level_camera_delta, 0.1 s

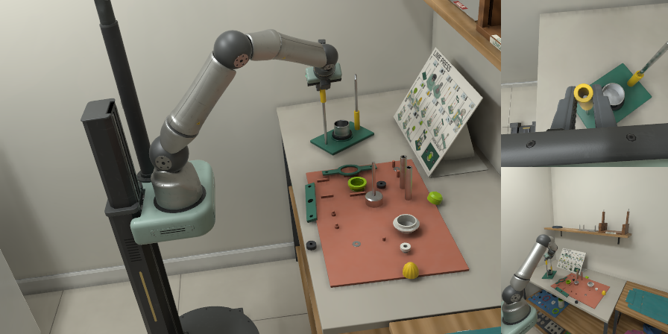R 135 842 1769, -2 75 66, 100 -2 5, 18. Base. Camera 1086, -7 54 84, 99 13 0

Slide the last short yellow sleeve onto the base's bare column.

R500503500500500500482
